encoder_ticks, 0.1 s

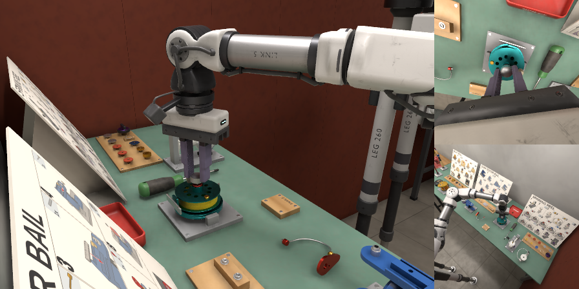R joints -14 110 89 93 70 90 -92, 680 -298 91, 1 0 -100, 23 -97 0, 24. Torso joints 496. Base. Camera 1056 113 377, -67 -64 -38, -68 73 -2
1884,3299,3055,3107,2850,3074,997,24,496,0,0,2048

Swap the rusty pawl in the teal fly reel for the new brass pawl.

1883,3296,3058,3112,2853,3070,995,14,496,0,0,2048
